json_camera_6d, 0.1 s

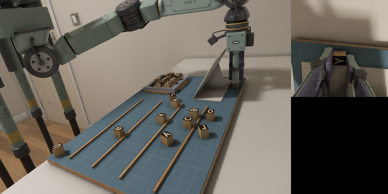R 301 -68 649, 16 91 39, -44 42 -80, 21. Base. Camera 295, -16 -91 -39
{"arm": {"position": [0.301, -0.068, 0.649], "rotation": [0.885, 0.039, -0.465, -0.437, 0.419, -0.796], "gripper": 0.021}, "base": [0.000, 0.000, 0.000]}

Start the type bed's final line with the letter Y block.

{"arm": {"position": [0.301, -0.072, 0.647], "rotation": [0.885, 0.038, -0.465, -0.436, 0.419, -0.796], "gripper": 0.013}, "base": [0.000, 0.000, 0.000]}
